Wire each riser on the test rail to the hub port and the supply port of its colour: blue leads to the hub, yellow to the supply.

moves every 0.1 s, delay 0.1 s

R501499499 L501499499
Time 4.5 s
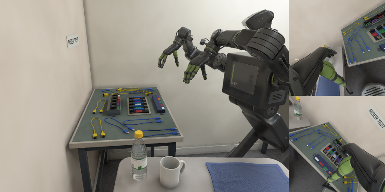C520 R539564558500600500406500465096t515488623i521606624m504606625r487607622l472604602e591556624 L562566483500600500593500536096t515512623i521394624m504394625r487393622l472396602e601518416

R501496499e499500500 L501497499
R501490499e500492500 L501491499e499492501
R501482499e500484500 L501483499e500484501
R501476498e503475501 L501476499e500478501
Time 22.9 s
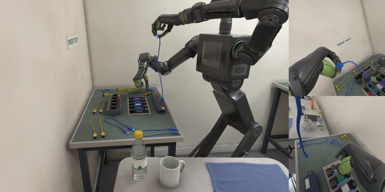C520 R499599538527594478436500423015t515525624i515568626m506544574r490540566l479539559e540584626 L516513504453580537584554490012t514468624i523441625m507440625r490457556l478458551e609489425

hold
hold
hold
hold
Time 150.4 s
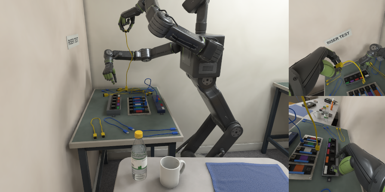C520 R446602588530595495487499401016t515525624i515568626m507544574r490540566l479539559e504561637 L471509554478595523597519515013t515468624i524441625m506441625r489457556l478458551e518502479

R524503488500489501500
R518499492500494501500
R511498496
hold
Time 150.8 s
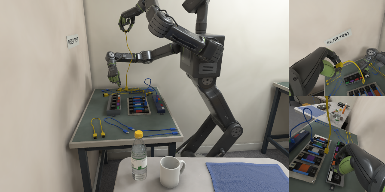C520 R455604584529596500501499400016t515525624i515568626m507544574r490540566l479539559e506564639 L471508554478595523597519515013t515468624i524441625m506441625r489457556l478458551e518502479

R502499499
hold
R502499499
R502499499500499500500
hold
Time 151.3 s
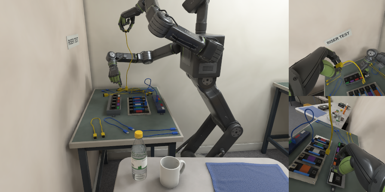C520 R455604584529596500501499400016t515525624i515568626m507544574r490540566l479539559e506564639 L471509554478595523597519515013t515468624i524441625m506441625r489457556l478458551e518502479

R501499499500500500500
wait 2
R507500487501500500500
R513502477
R520503478502499500500e504505502
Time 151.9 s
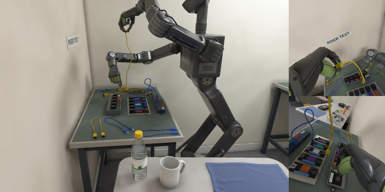C520 R457604580529596500502500400016t515525624i515568626m507544574r490540566l479539559e506566637 L471509554478595523597519515013t515468624i524441625m506441625r489457556l478458551e518502479

R523502487
R521502495501500500500
R516501499
R509499500
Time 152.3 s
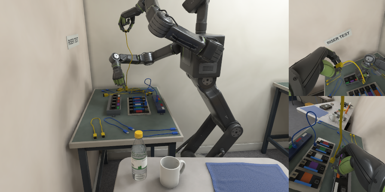C520 R465606576529596502502502400016t515525624i515568626m507544574r490540566l479539559e509568642 L471508554478595523597519515013t515468624i524441625m506441625r489457556l478458551e518502479

hold
R501499499
Rt500506500i500493500
hold
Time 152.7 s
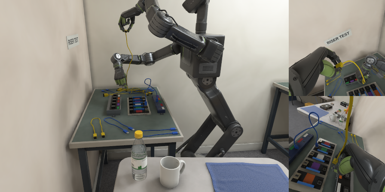C520 R466606576529596502502502400015t515525624i515568626m507544574r490540566l479539559e509568642 L471509554478595523597519515013t515468624i524441625m506441625r489457556l478458551e518502479

Rt500505500i501493500
Rt500504500i501493500
Rt500504500i501493500
Rt500505500i501493500
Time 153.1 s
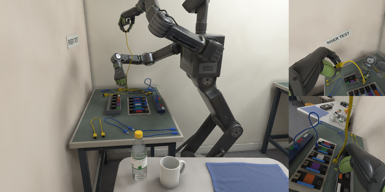C520 R466606576529596502502502400004t515532625i516559626m507544574r490540566l479539559e509568642 L471509554478595523597519515013t515468624i524441625m506441625r489457556l478458551e518502479

Rt500501499
Rt501505498i501493497m500500499
Rt501510496i502489495m500500497r500500497l500500498
Rt502514496i502489495l501500497
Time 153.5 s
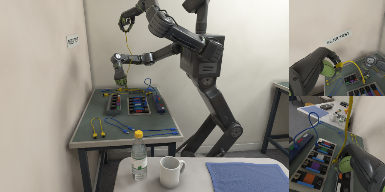C520 R466606576529596502502502400002t515532624i516555626m507544574r490540566l479539559e509568642 L471509554478595523597519515013t515468624i524441625m506441625r489457556l478458551e518502479

Rm500500497r500500497
Rt501512497m500500497r500500497l501501497
Rt501511497m500500497r500500497
Rm500500497r500500497l500500498
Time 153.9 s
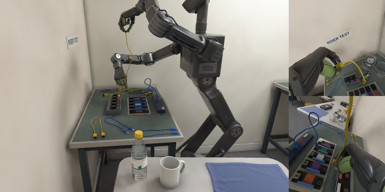C520 R466606576529596502502502400001t515534624i517556626m507544570r490540561l479539555e509568642 L471508554478595523597519515013t515468624i524441625m506441625r489457556l478458551e518502479

Rm500500497r500500497l500500498
hold
Rm500500497r500501498l500501498
R500499500
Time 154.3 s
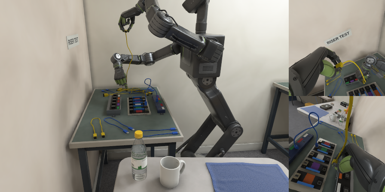C520 R466606576529596502502502400001t515534624i517556626m507544566r491540558l479540553e509568642 L471509554478595523597519515013t515468624i524441625m506441625r489457556l478458551e518502479

hold
Rm500501498r499501499l500501499
R501499499
hold
Rt502511497r500501499l500501499
R504496496500499500500 L501506498
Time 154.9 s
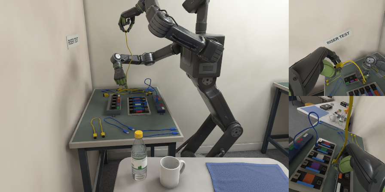C520 R466606576529596502502502400001t515534624i517556626m507545563r490542557l478541551e509568642 L471509554478595523597519515013t515468624i524441625m506441625r489457556l478458551e518502479

R508490490500498499500 L501518496
R513496483500497498500 L500531494
R516511478499496497500 L498541492501500500500
R515524480499496497500 L498548491
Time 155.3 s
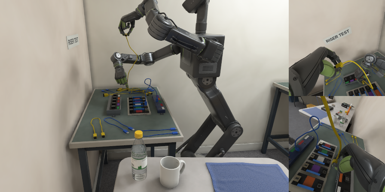C520 R470605571531595503505501400001t515534624i517556626m507545563r490542556l478542551e509570639 L471518553478595523597519515013t515468624i524441625m506441625r489457556l478458551e517509474

R510527487499497498500 L498549491501501500500
R506524494499498499500 L498548492
R503518498 L498548493501500500500
R501511499 L499549493501500500500
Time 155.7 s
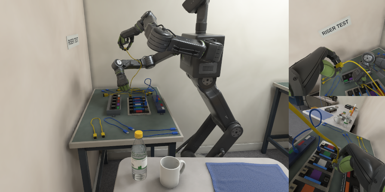C520 R473616566534594503510500400001t515534624i517556626m507545563r490542556l478542551e510575636 L469540549478594524597519514013t515468624i524441625m506441625r489457556l478458551e516521467

R501504500 L499549492501501501500
R501500500 L498548492501501501500
L498548492502501500500
L498545493
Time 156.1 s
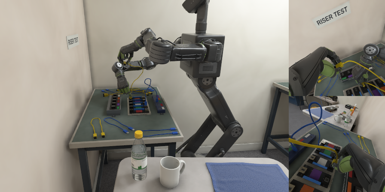C520 R473618566534594503510499400001t515534624i517556626m507545563r490542556l478542551e510575635 L468561546478594526597519514013t515468624i524441625m506441625r489457556l478458551e518534461

L499540494
L499531495
L499522497
L500513498501500501500
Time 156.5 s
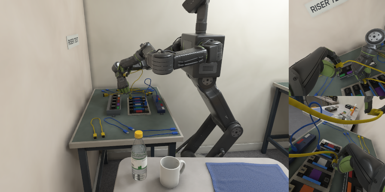C520 R473618566534594503510499400001t515534624i517556626m507545563r490542556l478542551e510575635 L467578544478594527597519513012t515468624i524441625m506441625r489457556l478458551e520543459

L501505499
L501501499500500500500
Rt503512496i501489496r500501500
hold
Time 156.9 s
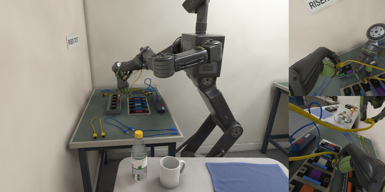C520 R473618566534594503510499400001t515534624i517556626m507545563r490542556l478542551e510575635 L467580543478593528597519513012t515468624i524441625m506441625r489457556l478458551e521544459

hold
hold
hold
L501499501
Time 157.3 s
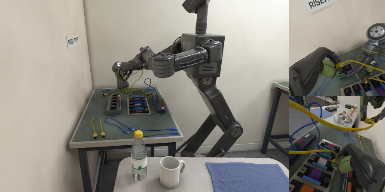C520 R473618566534594503510499400001t516534624i516556626m507545563r490543556l478542551e510575635 L467580543478593528597519513012t515468624i524441625m506441625r489457556l478458551e521544459

hold
Rt501511497
hold
hold
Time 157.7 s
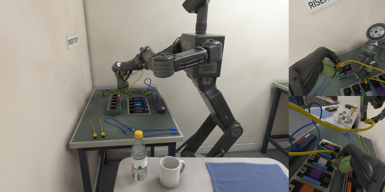C520 R473618566534594503510499400001t516534624i516556626m507545563r490543556l478542551e510575635 L467580544478593528597519513012t515468624i524441625m506441625r489457556l478458551e520544459

hold
hold
R502507500500498501500
R503514500499497501500
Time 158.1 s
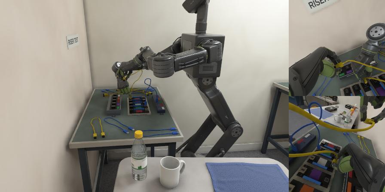C520 R473619566533594503511499401002t516534624i516556626m507545563r490543556l478542551e510576635 L467580544478593528597519513012t515468624i524441625m506441625r489457556l478458551e520544459

R503513500499498501500
R501508500
R501505500
R501504499
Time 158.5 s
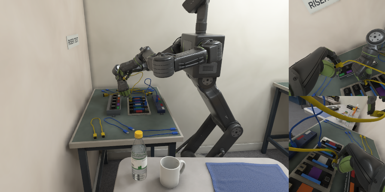C520 R474624566532595503513499401002t516534624i516556626m507545563r490543556l478542551e511577634 L467580544478593528597519513012t515468624i524441625m506441625r489457556l478458551e520544459

R501503499
R501503500
R502503501
hold
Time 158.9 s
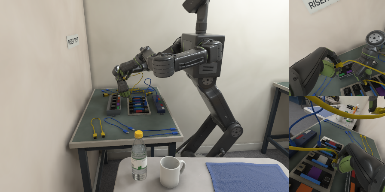C520 R474625566532595503513498401001t516534624i516556626m507545563r490543556l478542551e511578634 L467580544478593528597519513012t515468624i524441625m506441625r489457556l478458551e520544459

hold
Rt500511496
hold
hold
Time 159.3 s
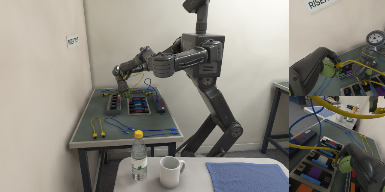C520 R474625566532595503513498401001t516534624i516556626m507545563r490543556l478542551e511578634 L467580543478593528597519513012t515468624i524441625m506441625r489457556l478458551e520544459

R501499500501497500500
R501497500501495500500
R501498500
R502500500 L501498500t500487496i498505499m500507497
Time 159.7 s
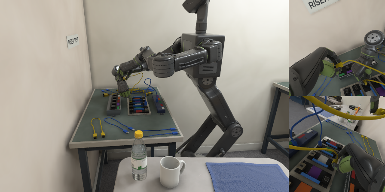C520 R474625566532595505517499401001t516534624i516556626m507545563r490543556l478542551e510577632 L466580543478593528597519513012t515468624i524441625m506441625r489457556l478458551e520544459

R502502500
R501503501
hold
hold
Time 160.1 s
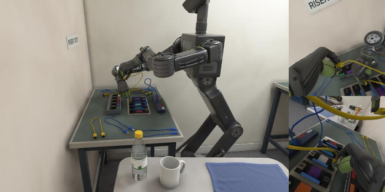C520 R474625566532595505517499401001t516534624i516556626m507545563r490543556l478542551e510577632 L467580544478593528597519513013t514468624i523440625m506441625r489457556l478458551e520544459

hold
hold
R501499501500503501500t499511497
R502497502499506501500
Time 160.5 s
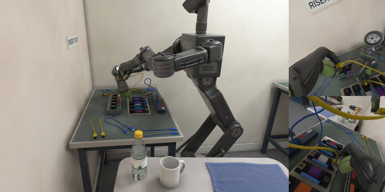C520 R474625566532595504516499401001t516534624i516556626m507545563r490543556l478542551e511577633 L467580543478593528597519513013t514468624i523440625m506441625r489457556l478458551e520544459

R502498502499505500500
R501501501
R501502500
R501503500
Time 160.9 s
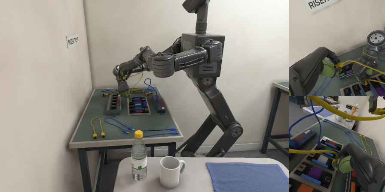C520 R474625566532595502511498401001t514534624i516556626m507545563r490543556l478542551e512578635 L467580544478593528597519513013t514468624i523440625m506441625r489457556l478458551e520544459

R501503500
hold
hold
R502499500502504501500
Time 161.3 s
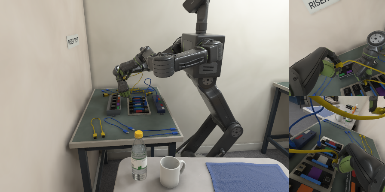C520 R474625566532595502511498401001t515534624i516556626m507545563r490543556l478542551e512578634 L467580544478593528597519513013t514468624i523440625m506441625r489457556l478458551e520544459

R502497499502508502500
R502499500501506501500
R501501500t502512497
R501502500
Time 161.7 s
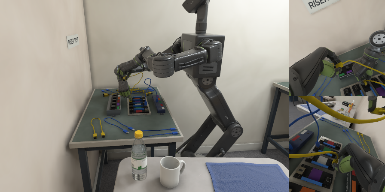C520 R474625566531595501504500400001t514534624i516556626m507545563r490543556l478542551e513579637 L467580544478593528597519513013t514468624i523440625m506441625r489457556l478458551e520544459

R501503500
Re498498500
hold
hold
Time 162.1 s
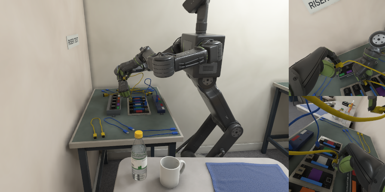C520 R474625566531595501504500400001t515534624i516556626m507545563r490543556l478542551e513578637 L467580544478593528597519513013t514468624i523440625m506441625r489457556l478458551e520544459

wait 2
R501503501501503500500t502517494i503484493
R501503501501506500500t503520493i504481492
R502503501500506500500
R502504501500504500500
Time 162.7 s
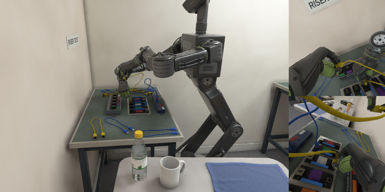C520 R474625566531595500498500400001t515534624i519555626m507545563r490543556l478542551e514579639 L467580544478593528597519513013t514468624i523440625m506441625r489457556l478458551e520544459

R502504500500500500500
R503504500500496500500
hold
R503504500501498500500i499480491
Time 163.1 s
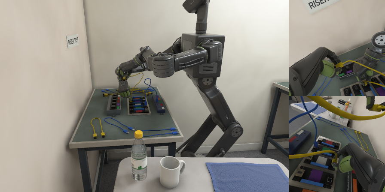C520 R474626566531595499499500400000t516535624i521555626m507545563r490543556l478542551e514579639 L467580544478593528597519513013t514468624i523440625m506441625r489457556l478458551e520544459

hold
hold
Rt504519493i504481492
hold
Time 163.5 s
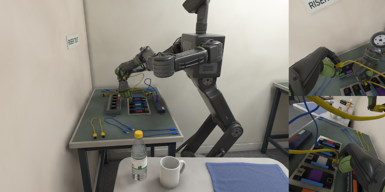C520 R474626566530595500500500400001t515535624i516555625m507545563r490543556l478542551e513579638 L467580544478593528597519513013t514468624i523440625m506441625r489457556l478458551e520544459

Rt504523491i504478490
Rt505530486i506472485
Rt505531486i506470485
R501505502i505470484
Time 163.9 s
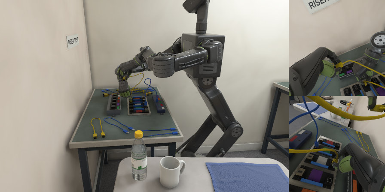C520 R474626566531595500500500400000t516535624i516555625m507545563r490543556l478542551e513579638 L467580544478593528597519513013t514468624i523440625m506441625r489457556l478458551e520544459

R501507502i506470484
R502509502
R502510503
hold
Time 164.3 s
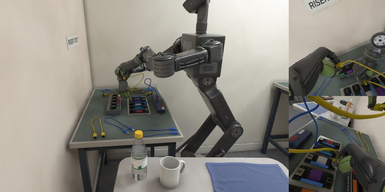C520 R474626566530595500500500400000t516535624i516556626m507545563r490543556l478542551e514579638 L467580543478593528597519513013t514468624i523440625m506441625r489457556l478458551e520544459

hold
hold
Rt505536481i508464478
Rt505537480i508462477
R503510503i508462476
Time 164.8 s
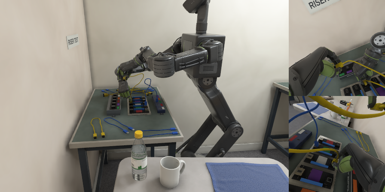C520 R474626566531595500500500400000t516536624i516556626m507545563r490543556l478542551e514579638 L467580543478593528597519513013t514468624i523440625m506441625r489457556l478458551e520544459

R503511504
R503512505t504536480i508461475
hold
R502512504
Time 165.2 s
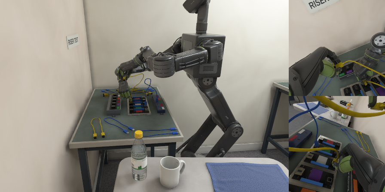C520 R474627566530595499500499400000t516537623i517556626m507545563r490543556l478542551e514579638 L467580543478593528597519513013t514468624i523440625m506441625r489457556l478458551e520544459

hold
hold
R503511504
hold
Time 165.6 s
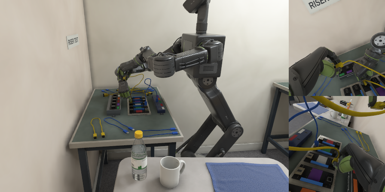C520 R474627566530595499500499400000t516538622i516558626m507545563r490543556l478542551e514579638 L467580543478593528597519513013t514468624i523440625m506441625r489457556l478458551e520544459

hold
R504512505
hold
R504512505
hold
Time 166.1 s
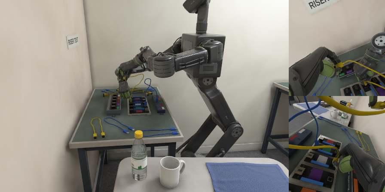C520 R474627567530595499500499400000t516539622i516559626m507545563r490543556l478542551e514579638 L467580543478593528597519513013t514468624i523440625m506441625r489457556l478458551e520544459

Li500504499
hold
hold
Rt505535479i510455470
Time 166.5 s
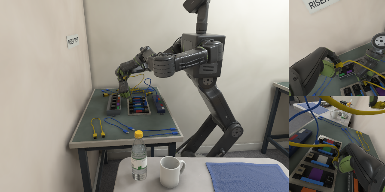C520 R474627567530595499500499400000t516540622i516559626m507545563r490543556l478542551e514579639 L467580543478593528597519513013t514468624i523440626m506441625r489457556l478458551e520544459

Rt505536479i510454470
R503512506
R503511506
R503512506
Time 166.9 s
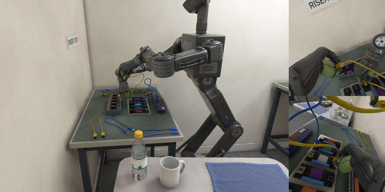C520 R474628567530595499500499400000t516542621i516561626m507545563r490543556l478542551e514579639 L467580543478593528597519513013t514468624i523440626m506441625r489457556l478458551e520544459

R503513505
hold
hold
hold
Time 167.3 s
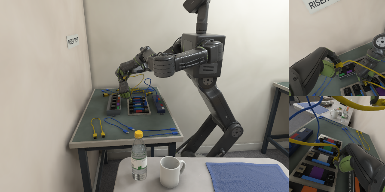C520 R474628568530595499500499400000t516543621i516562627m507545563r490543556l478542551e515580639 L467580543478593528597519513013t514468624i523440626m506441625r489457556l478458551e520544459

hold
R503513504
R503514505
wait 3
R502505502
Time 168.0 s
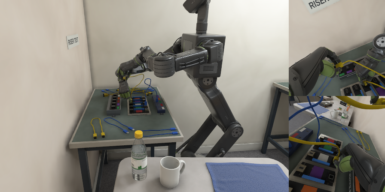C520 R474629568530595498500498400000t516545620i515564627m507545563r490543556l478542551e515580639 L467580543478593528597519513013t514468624i523440626m506441625r489457556l478458551e520544459

R501498499
R501497499
R501497499
hold
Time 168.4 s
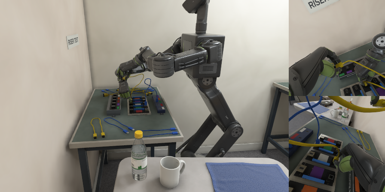C520 R474628568531595500500500400000t516544620i515564627m507545563r490543556l478542551e515579639 L466580544478594528597519513013t514468624i523440626m506441625r489457556l478458551e520544459

R501497500
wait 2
R501498500
R501499500t504525486i508459480
Rt501509496i502485496
Rt500499500i500501500
Rt500497500i500504500
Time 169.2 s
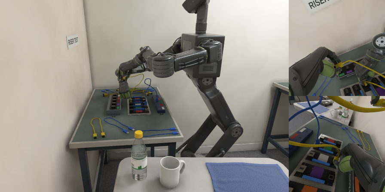C520 R474628568531595500500500400000t515543621i515564627m507545563r490543556l478542551e515579639 L467580544478593528597519513013t514468624i523440626m506441625r489457556l478458551e520544459

Rt500496500i499505499
Rt500487502i500506498m500499505r500498504l500498503
Rt500486503i500503499m500499504r500499503l500499503
Ri500500499m500499507r500498506l501498505
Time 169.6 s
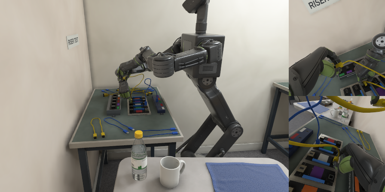C520 R474628568531595500500501400008t515534622i515570626m507544566r490542558l478541552e515579639 L466580544478593528597519513013t514468624i523440626m506441625r489457556l478458551e520544459

R502498499i500498500m500500506r500500504l501499503
R502493499t500498501m500500503r500500504l500500502
R501485500m500500502r500500502l500500502
R499476500m499500502r500500502
